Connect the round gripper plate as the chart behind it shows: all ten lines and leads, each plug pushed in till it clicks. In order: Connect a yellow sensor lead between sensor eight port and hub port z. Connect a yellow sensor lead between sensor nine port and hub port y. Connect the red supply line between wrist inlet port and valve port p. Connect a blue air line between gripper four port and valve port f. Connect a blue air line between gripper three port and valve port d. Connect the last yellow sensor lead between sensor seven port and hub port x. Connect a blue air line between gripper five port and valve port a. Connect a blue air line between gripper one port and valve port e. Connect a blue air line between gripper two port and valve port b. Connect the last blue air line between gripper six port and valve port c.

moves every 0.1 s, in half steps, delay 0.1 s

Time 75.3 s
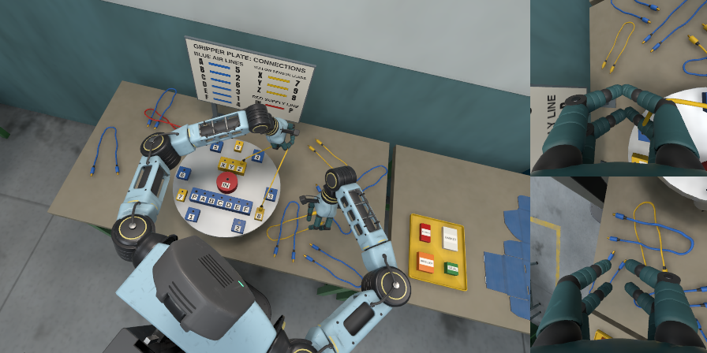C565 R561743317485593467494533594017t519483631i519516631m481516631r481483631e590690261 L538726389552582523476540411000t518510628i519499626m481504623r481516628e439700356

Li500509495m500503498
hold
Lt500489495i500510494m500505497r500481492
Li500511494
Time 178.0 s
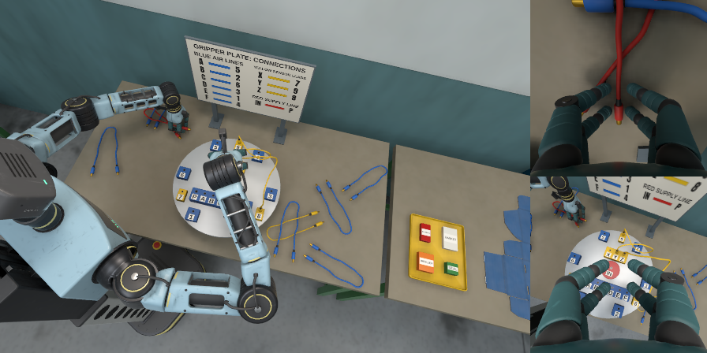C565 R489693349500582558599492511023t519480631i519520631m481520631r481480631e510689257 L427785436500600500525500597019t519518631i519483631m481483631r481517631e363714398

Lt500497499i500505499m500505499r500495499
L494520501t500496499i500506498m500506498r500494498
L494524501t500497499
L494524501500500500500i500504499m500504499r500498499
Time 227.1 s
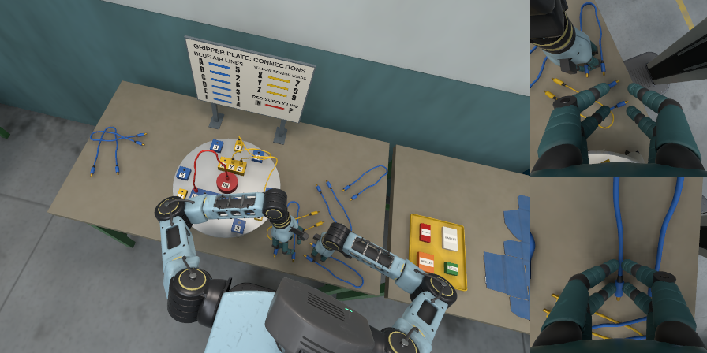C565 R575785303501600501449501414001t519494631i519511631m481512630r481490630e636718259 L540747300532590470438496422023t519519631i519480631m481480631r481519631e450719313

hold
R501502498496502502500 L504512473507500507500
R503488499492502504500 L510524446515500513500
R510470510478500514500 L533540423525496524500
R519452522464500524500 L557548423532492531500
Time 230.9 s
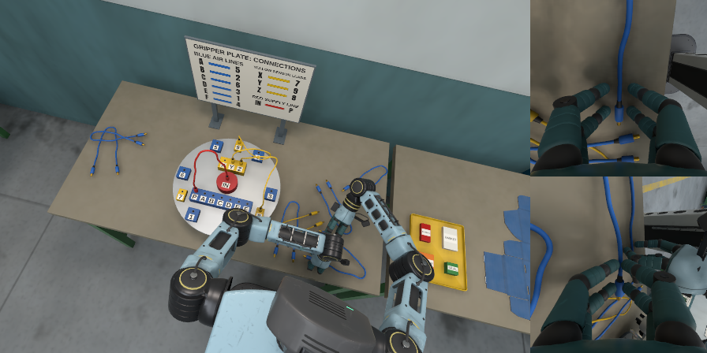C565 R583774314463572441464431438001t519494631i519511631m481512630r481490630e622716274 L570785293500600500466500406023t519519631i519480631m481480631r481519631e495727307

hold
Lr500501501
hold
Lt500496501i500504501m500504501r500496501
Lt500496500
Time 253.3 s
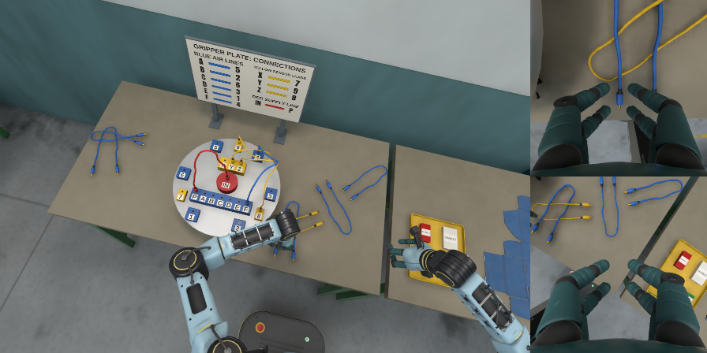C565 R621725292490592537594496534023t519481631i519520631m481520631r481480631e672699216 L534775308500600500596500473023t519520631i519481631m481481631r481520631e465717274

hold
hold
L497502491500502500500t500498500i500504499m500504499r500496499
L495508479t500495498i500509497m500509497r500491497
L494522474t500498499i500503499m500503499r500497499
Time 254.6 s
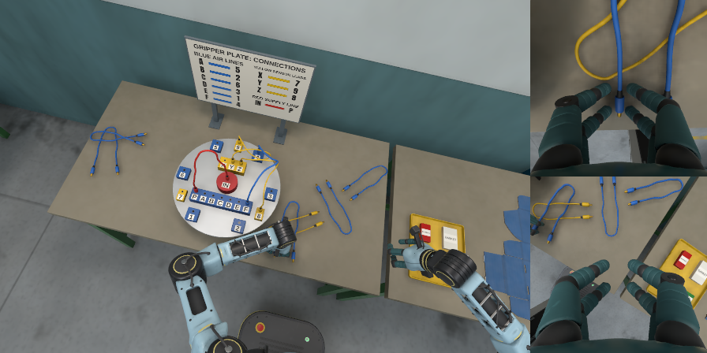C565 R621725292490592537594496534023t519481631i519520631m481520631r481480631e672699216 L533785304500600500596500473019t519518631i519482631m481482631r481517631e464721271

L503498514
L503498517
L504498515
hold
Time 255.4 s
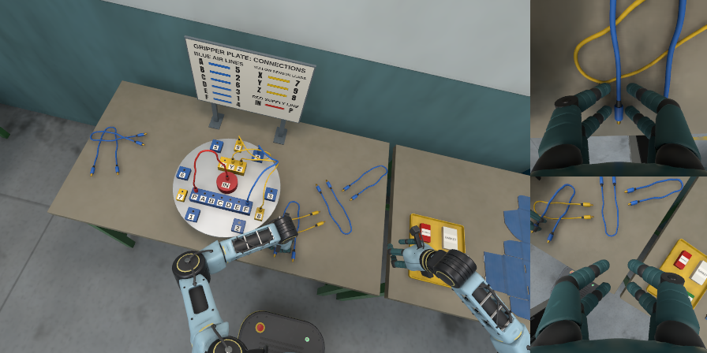C565 R621725292490592537594496534023t519481631i519520631m481520631r481480631e672699216 L534785307500600500596500473019t519518631i519482631m481482631r481517631e466721272

L498502499
L498506499
L497510498i500500501
L498512499500498500500
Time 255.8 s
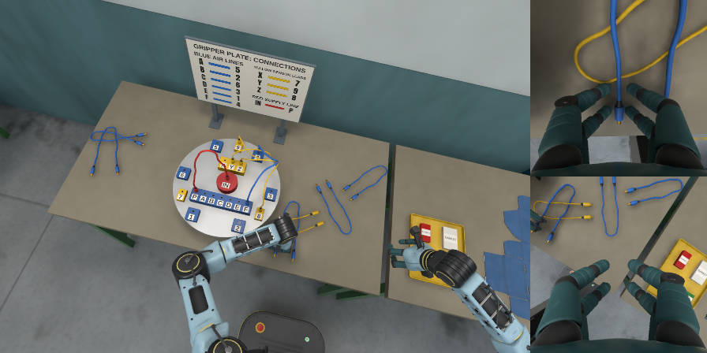C565 R621725292490592537594496534023t519481631i519520631m481520631r481480631e672699216 L533785307500600500596500473019t519518631i519483630m481482631r481517631e466721272

R498500499 L498514499i500499501
hold
L498514499r500501500
Li500498502
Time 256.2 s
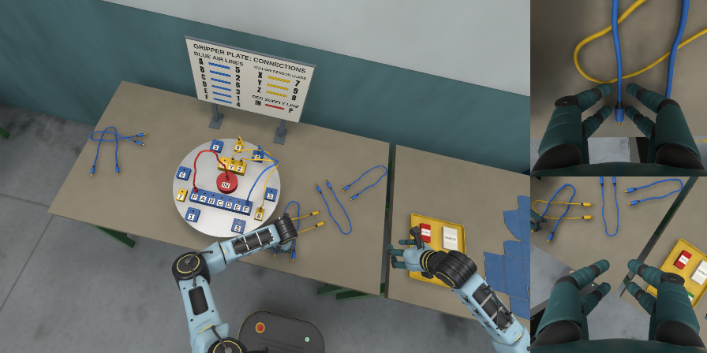C565 R621725291490592537594496534023t519481631i519520631m481520631r481480631e672699216 L533785307500600501597501474018t519518631i519483630m481482631r481517631e466721272

hold
Li500498502
Lr500502501
Li500498502
Lt500495500i500503501m500505500r500496500
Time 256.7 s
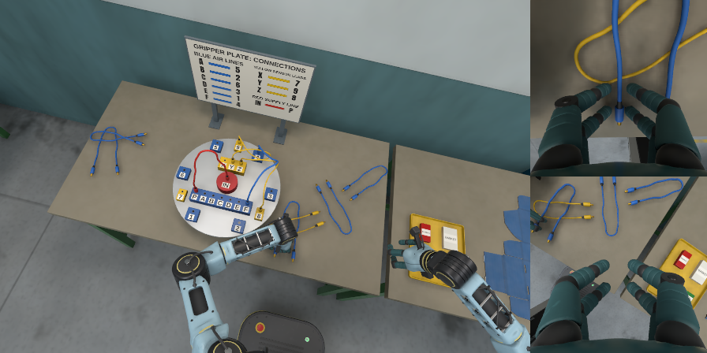C565 R621725291490592537594496534023t519481631i519520631m481520631r481480631e672699216 L533785307500600501597501474019t519518631i519483631m481482631r481517631e466721272

hold
Lt500495500i500499500
Lt500495500m500505500r500496500
Lt500495500m500505500r500496500
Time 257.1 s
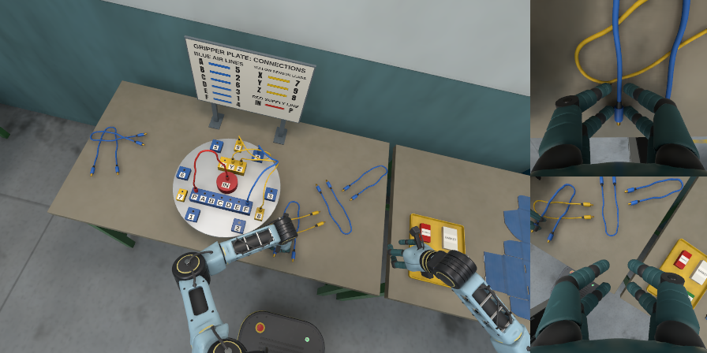C565 R621725291490592537594496534023t519481631i519520631m481520631r481480631e672699216 L533785307500600501597501474014t519513631i519483630m481486631r481515631e466721272

Lt500495500i500498501m500500501r500501500
Lt500495500i500498501m500499500
Lt500495500
Lt500495500
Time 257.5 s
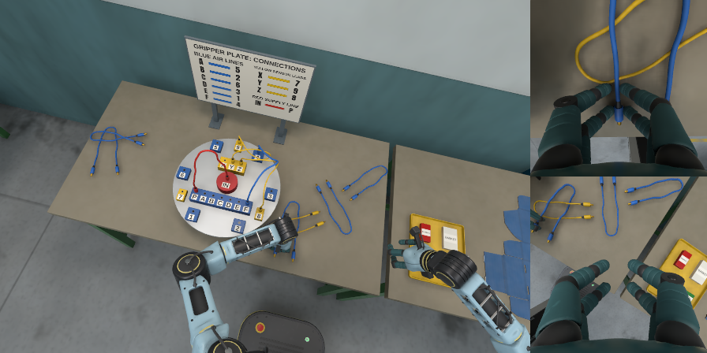C565 R621725291490592537594496534023t519481631i519520631m481520631r481480631e672699216 L533785307499600501597501474009t519507631i519482630m481486631r481515631e466721272

Lt500495500i500498501
Lt500495500
Lt500493496i500510497m500512495r500489496
Lt500486491i500523491m500525488r500476489
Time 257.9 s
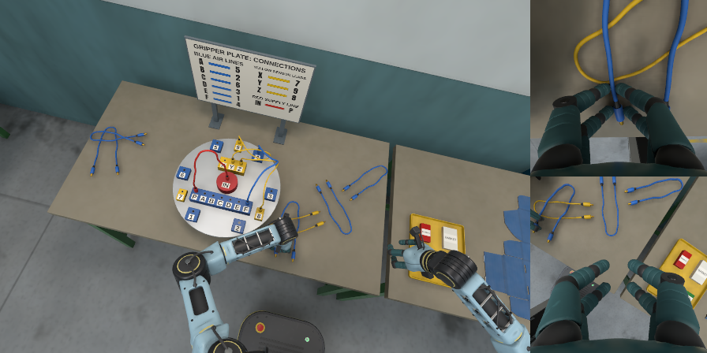C565 R621725291490592537594496534023t519481631i519520631m481520631r481480631e672699216 L534785307500600501597501474005t519502631i519481630m481485631r481515631e466721272

Lt500480486i500533483m500534480r500467481
hold
hold
hold
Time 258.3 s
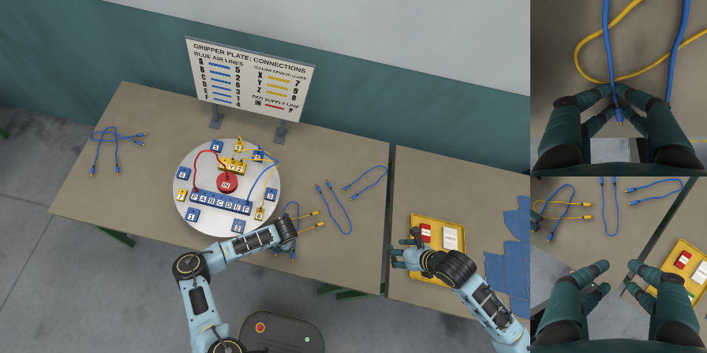C565 R621725291490592537594496534023t519481631i519520631m481520631r481480631e672699216 L533785307500600501597501474003t518502630i519483629m481488630r481512630e466721272

R502500501502502501500 L498500499
R506502499502504501500 L498486499
R513502499502508501500 L498466499
R518502495503510502500 L500442500e490476510
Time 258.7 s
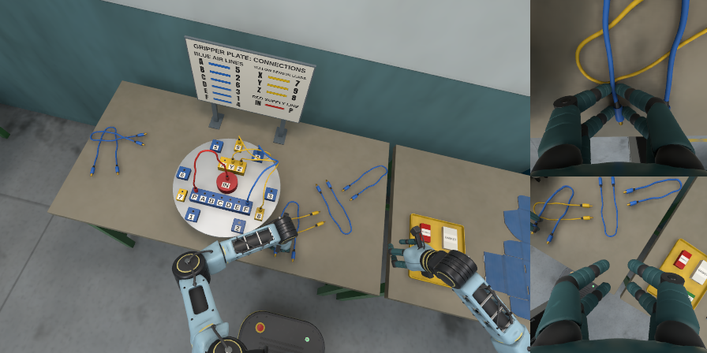C565 R622726292490592538595497532023t519481631i519520631m481520631r481480631e673699215 L533783308500600500597500474003t518503630i519483629m481488630r481511630e465721273

R520504492502512504500 L505422506502502497500
R520506492503512502500 L514408519502500494500
R516506494502510501500 L522402532504500491500
R511504498502508501500 L530404542505500489500
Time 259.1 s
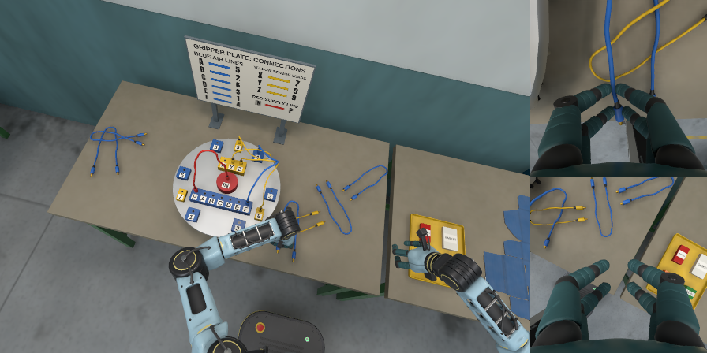C565 R625727291492591540597498526023t519481631i519520631m481520631r481480631e674698211 L536768310503600502596498474003t518503630i519483629m481488630r481511630e465715276

R508502498 L532406546506500487500
R507502497500504500500 L533406547506500487500
R505502496 L535406548507500486500
R505502496500504500500 L535408548507498486500
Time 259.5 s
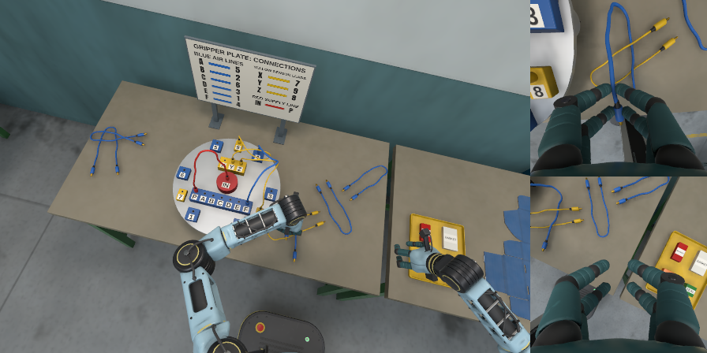C565 R627727291492591540597498523023t519481631i519520631m481520631r481480631e674698209 L542752319511599505596491473003t518503630i519483629m481488630r481511630e470711280

R504502498 L535408548507498486500e531460526
R504502498 L535408548509498487500e534460525
R504502498500502500500 L535408548509498487500e538460523
R504502498501504498500 L535406548509498487500e540464520
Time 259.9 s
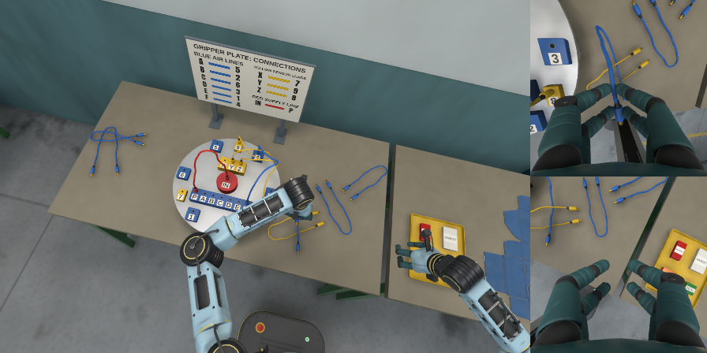C565 R628728291493591540598498521023t519481631i519520631m481520631r481480631e675698209 L548736328519598510595484474003t518503630i519483629m481488630r481511630e476704284

L533406547509498487500e540456520
R502502497 L531404543510498485500
R502502497502502501500 L531402540512498486500
R502502497 L527400538512498486500
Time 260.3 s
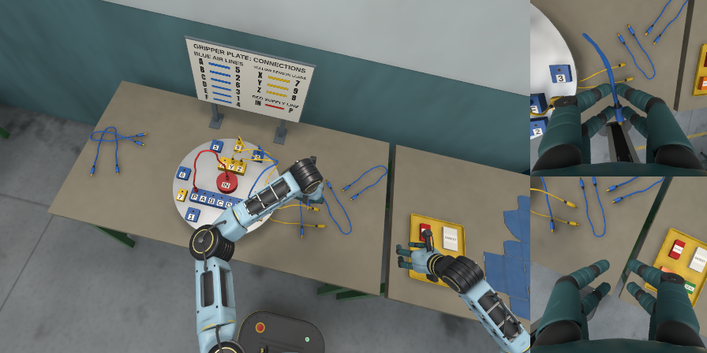C565 R629728291494591541598498520023t519481631i519520631m481520631r481480631e675697208 L555719337526595515594478474003t518503630i519483629m481488630r481511630e482696287

R504502498500504500500 L527398535512498489500
R505502496500504500500 L525398531512498489500
R505502496500504500500 L521396526514498490500
R505502496 L517394521516496491500
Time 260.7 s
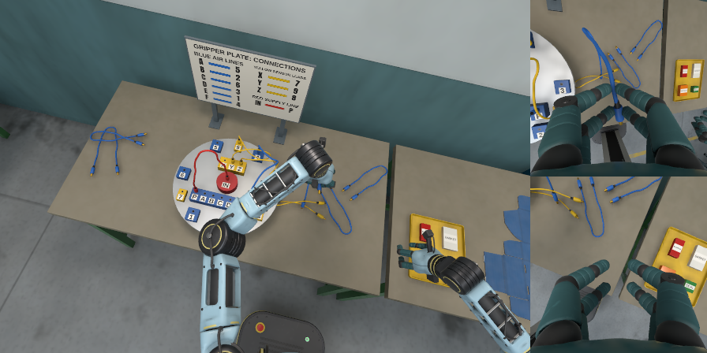C565 R630729291494591541598498518023t519481631i519520631m481520631r481480631e675697207 L560701343532592521593474474003t518503630i519483629m481488630r481511630e489687289

R504502498501504498500 L514390515516496494500
R504502498 L512394508518498495500
R502502497500504500500 L506408502517498497500
R502502497 L501428498514498497500
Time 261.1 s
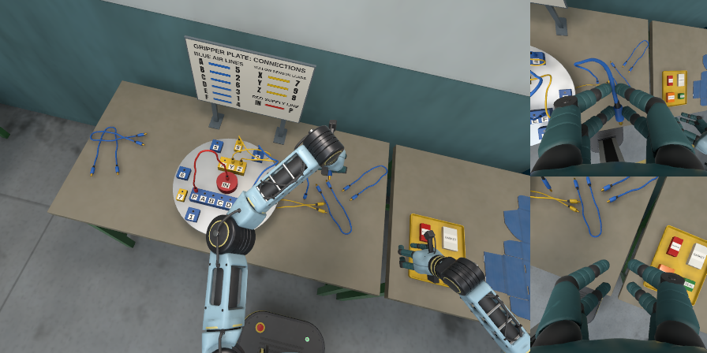C565 R631729291496591541599498516023t519481631i519520631m481520631r481480631e675697206 L562683345535589530592473472003t518503630i519483629m481488630r481511630e494677289

L499456497
hold
L497494498
hold
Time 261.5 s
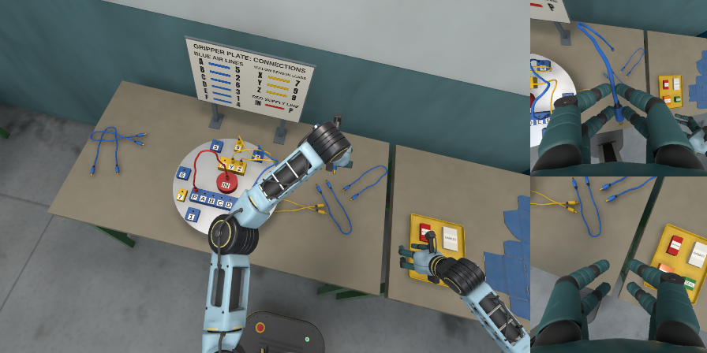C565 R631730290496591541599498515023t519481631i519520631m481520631r481480631e675697206 L563677345535587534592474472003t518503630i519483630m481488630r481511630e495675288

hold
hold
hold
hold
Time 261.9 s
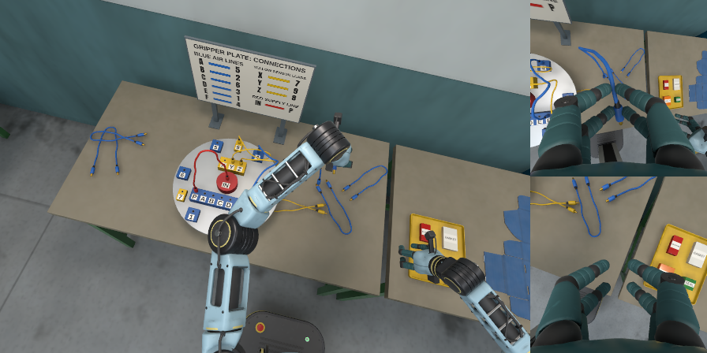C565 R631730290496591541599498515023t519481631i519520631m481520631r481480631e675697206 L563677345535587534592474472003t519502630i519483630m481488630r481511630e495675288

R497498498
L495498497
hold
hold
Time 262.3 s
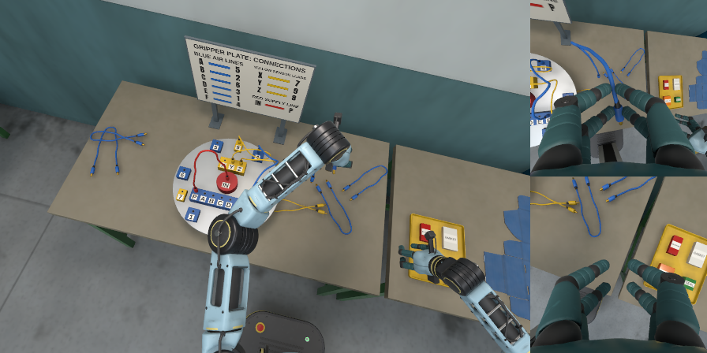C565 R631730290496591541599498515023t519481631i519520631m481520631r481480631e675697206 L562677345535587534592474472003t519502630i519483630m481488630r481511630e495675288

L497500498
hold
hold
hold
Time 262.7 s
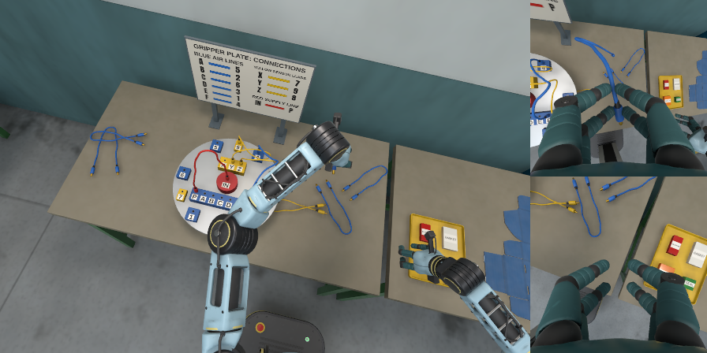C565 R631730290496591541599498515023t519481631i519520631m481520631r481480631e675697206 L562677345535587534592474472003t519502630i519483630m481488630r481511630e495675288

hold
hold
hold
hold
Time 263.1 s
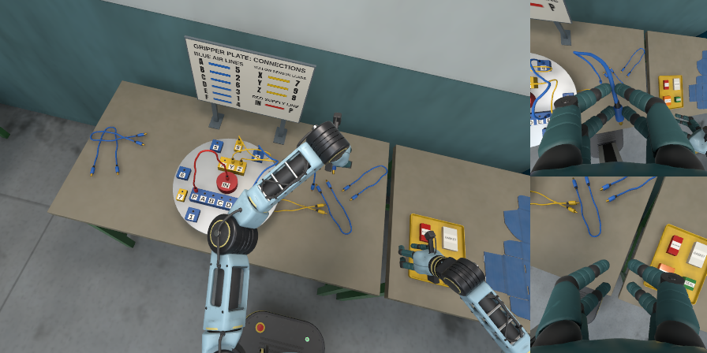C565 R631730290496591541599498515023t519481631i519520631m481520631r481480631e675697206 L562677345535587534592474472003t519502630i519483630m481488630r481511630e495675288

hold
hold
hold
hold
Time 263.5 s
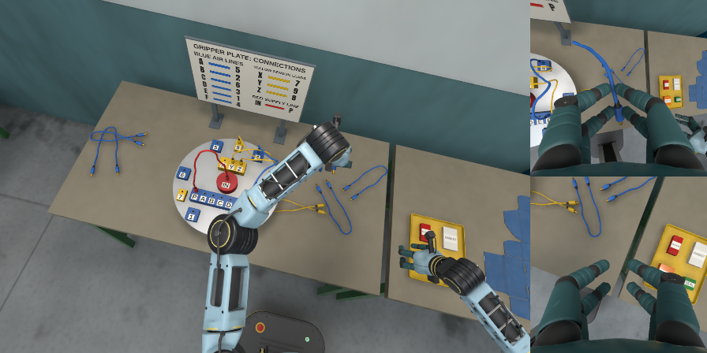C565 R631730290496591541599498515023t519481631i519520631m481520631r481480631e675697206 L562677345535587534592474472003t519502630i519483630m481488630r481511630e495675288

hold
hold
hold
hold
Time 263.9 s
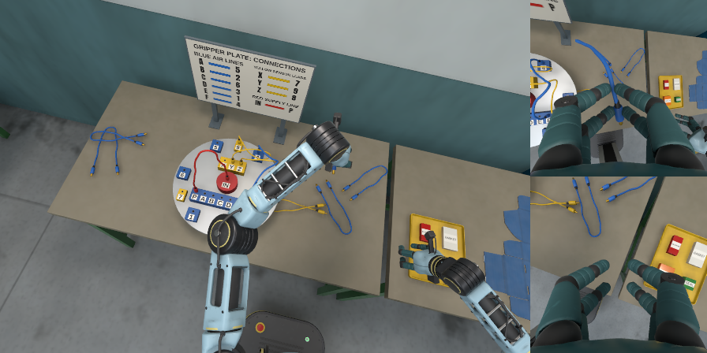C565 R631730290496591541599498515023t519481631i519520631m481520631r481480631e675697206 L562677345535587534592474472002t519501630i519483630m481488630r481511630e495675288

hold
hold
hold
hold
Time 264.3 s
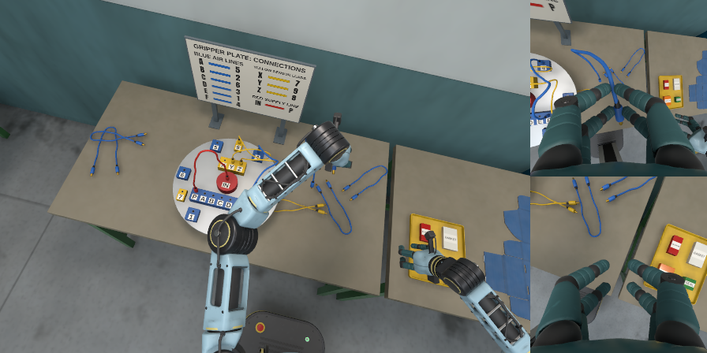C565 R631730290496591541599498515023t519481631i519520631m481520631r481480631e675697206 L562677345535587534592474472002t519501629i519483630m481488630r481511630e495675288

hold
hold
hold
hold
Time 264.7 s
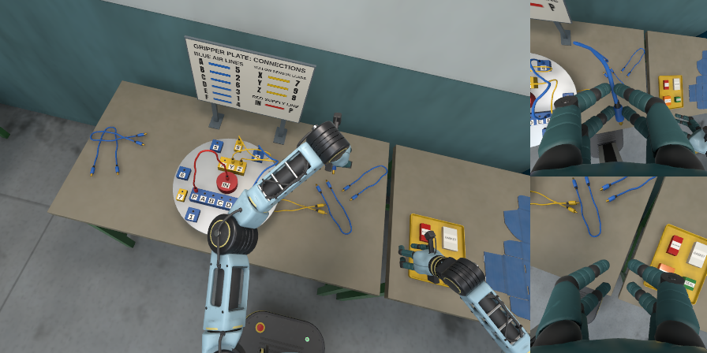C565 R631730290496591541599498515023t519481631i519520631m481520631r481480631e675697206 L562677345535587534592474472002t519501629i519482630m481488630r481511630e495675288

Li500533482
hold
hold
hold
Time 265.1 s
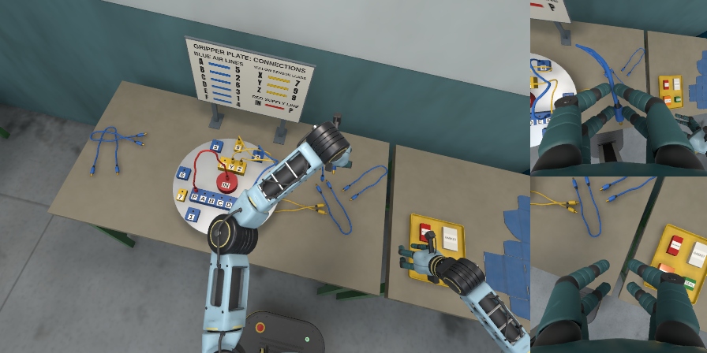C565 R631730290496591541599498515023t519481631i519520631m481520631r481480631e675697206 L562677345535587534592474472002t519500629i519482631m481488630r481511630e495675288

hold
hold
hold
hold
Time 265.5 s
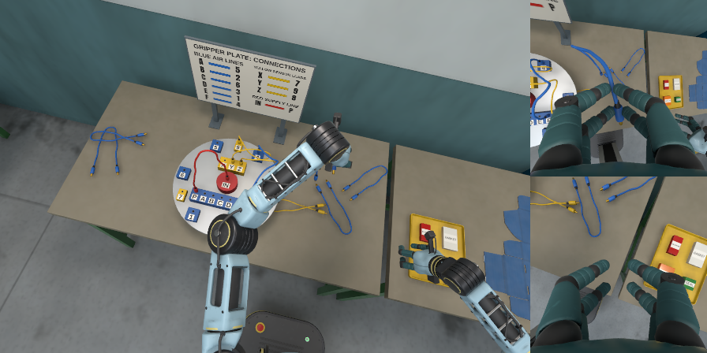C565 R631730290496591541599498515023t519481631i519520631m481520631r481480631e675697206 L562677345535587534592474472001t519500629i519482631m481488630r481511630e495675288

hold
Lt500482489
hold
hold
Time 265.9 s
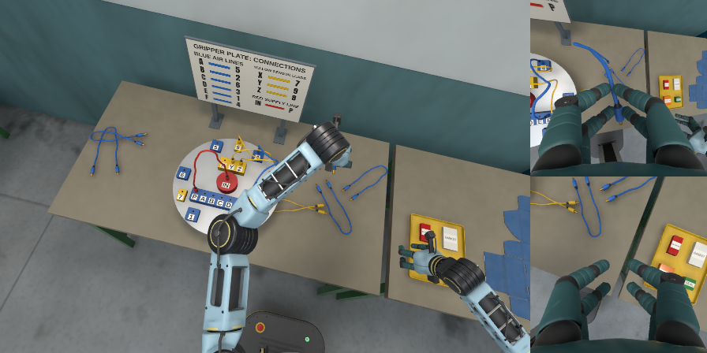C565 R631730290496591541599498515023t519481631i519520631m481520631r481480631e675697206 L562677345535587534592474472001t519500629i519482631m481488630r481511630e495675288

hold
hold
hold
hold
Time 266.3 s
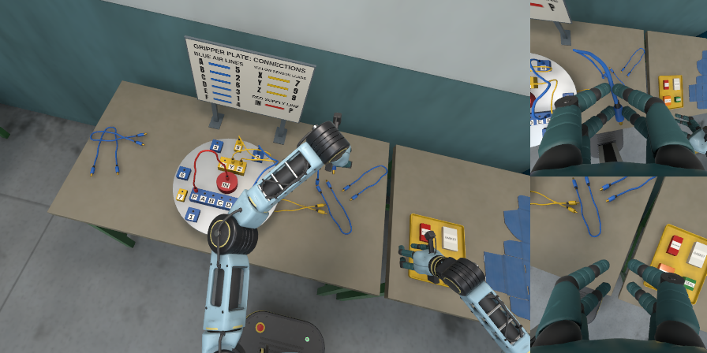C565 R631730290496591541599498515023t519481631i519520631m481520631r481480631e675697206 L562677345535587534592474472001t519499628i519482631m481488630r481511630e495675288

hold
hold
hold
hold
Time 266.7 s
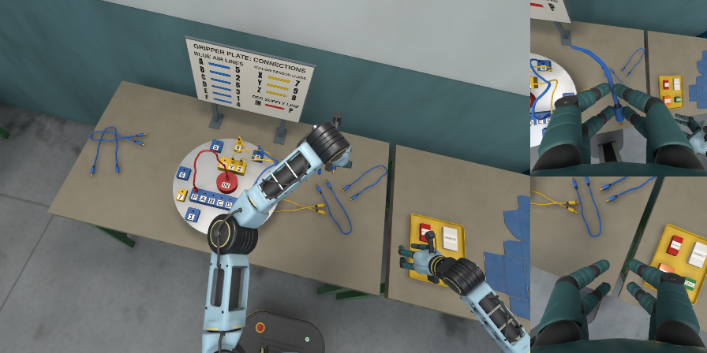C565 R631730290496591541599498515023t519481631i519520631m481520631r481480631e675697206 L562677345535587534592474472001t519499628i519482631m481488630r481511630e495675288

hold
hold
hold
hold
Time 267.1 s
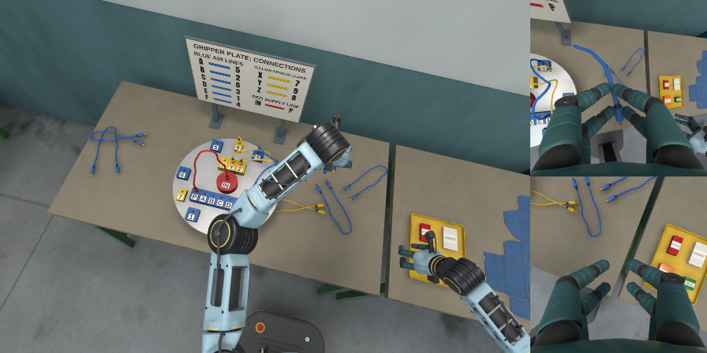C565 R631730290496591541599498515023t519481631i519520631m481520631r481480631e675697206 L562677345535587534592474472001t519499628i519482631m481488630r481511630e495675288

hold
hold
hold
hold
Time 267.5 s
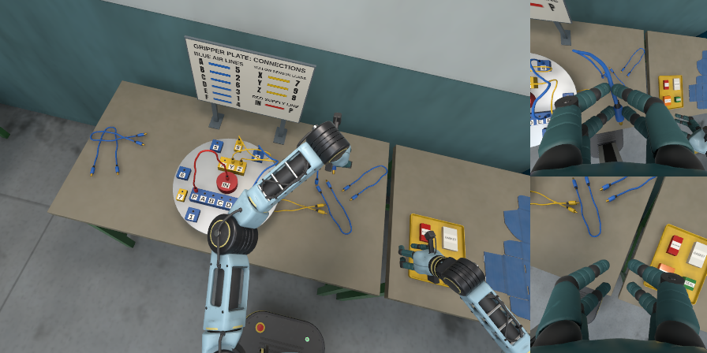C565 R631730290496591541599498515023t519481631i519520631m481520631r481480631e675697206 L562677345535587534592474472000t519498628i519482631m481488630r481511630e495675288

hold
hold
hold
hold
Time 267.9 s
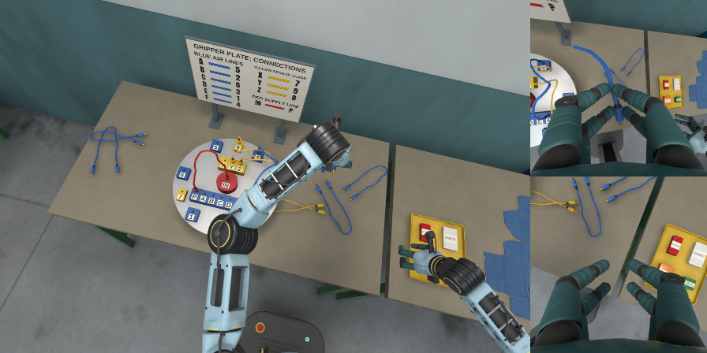C565 R631730290496591541599498515023t519481631i519520631m481520631r481480631e675697206 L562677345535587534592474472000t519498628i519482631m481488630r481511630e495675288

hold
R498500499501502498500 L507510476502504501500e490506500
R501502498 L517524454501506503500t500485490
R504502498498504499500 L528542427501510506500
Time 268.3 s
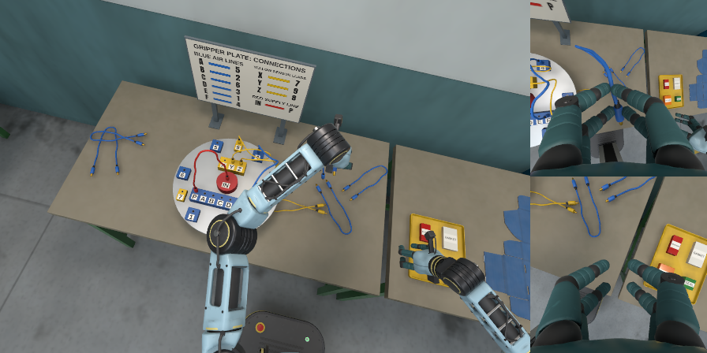C565 R631730291496591542599497514023t519481631i519520631m481520631r481480631e675697206 L564679342535588534592475470000t518498628i519482631m481488630r481511630e493676288

R507504497498504499500 L535554410497512508500
R507504497498506499500 L540562399494514513500
R507506497499506497500 L539566396493514514500
R505506496499506497500 L540568394489514517500
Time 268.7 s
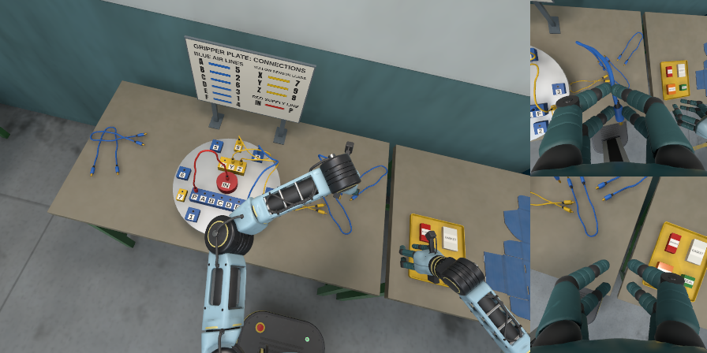C565 R633731290498591541599497511023t519481631i519520631m481520631r481480631e675697206 L570689326531590530591480464000t518497627i519483631m481488630r481511630e493683289

R505506496501506498500 L539570396488514518500e520514499
R506506495501506498500 L537576399488514518500e522508500
R507506493501508498500 L534584407489512517500e520514499
R511508491501510498500 L527598424491510513500
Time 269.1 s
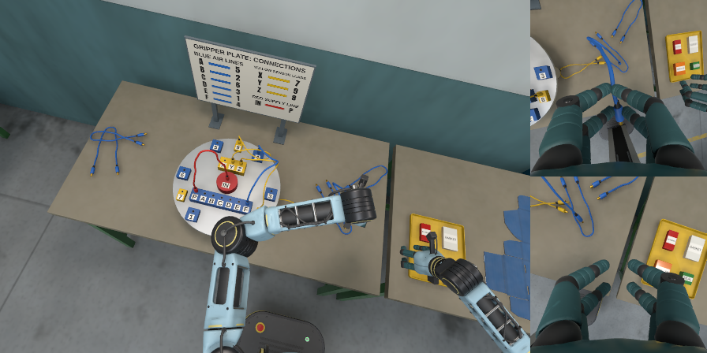C565 R635732290501591541600496506023t519481631i519520631m481520631r481480631e675697205 L578705307522595521590488457000t518497627i519483631m481488630r481511630e497686289

R512512489501512498500 L518610445492508512500
R515514488501512498500 L504620469490504510500
R516514487502512497500 L495626487489502509500
R512510489502510497500 L487628498487500513500
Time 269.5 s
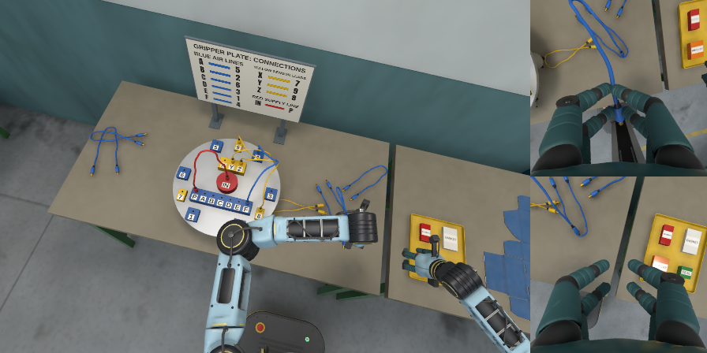C565 R637735288505591542600495500023t519481631i519520631m481520631r481480631e676697202 L580724302517597516589492456000t518497627i519483631m481488630r481511630e498695288

R508506491501508498500 L482628502484500516500e497548491
R504504493 L481628504484500516500e502544489
R503502495500504500500 L483628503487498515500e506544487
L484628502488498514500e508550484
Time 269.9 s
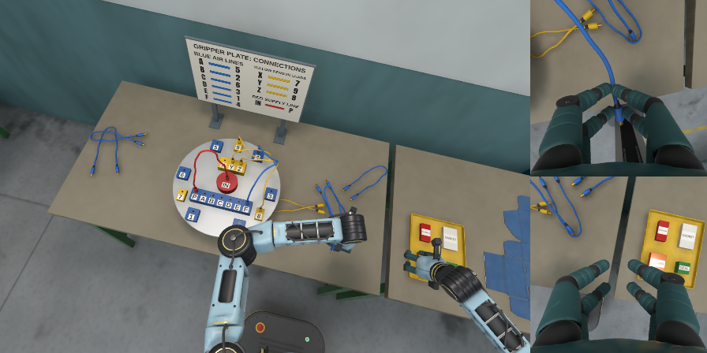C565 R639736287507590542600494496023t519481631i519520631m481520631r481480631e676695200 L577747302507599507590496457000t518497627i519484631m481488630r481511630e498704287

L484622502489498512500e512554482
L486606503492500509500
L489582502494500505500
L493548500498500503500
